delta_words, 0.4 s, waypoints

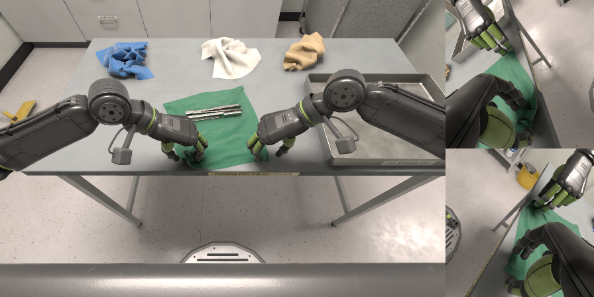R 117 473 279, 0 100 1, -100 0 -5, 36, tips 15 21 125, 24 72 125, 6 73 125, -10 40 66, -22 39 59. L -92 475 273, 1 100 0, -99 1 -15, 36, tips 15 -21 124, 23 -73 126, 6 -72 125, -10 -40 66, -21 -40 59. Base. Head 0 58. Camera 1326, 0 85 53, 100 0 0

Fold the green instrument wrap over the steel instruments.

R left 4 up 21 away 22 cw 4 close 1t500500500i500500500m500500500r500500500l500500500 L left 8 up 21 away 15 ccw 5 close 1t500500500i500500500m500500500l500500500 B501500500
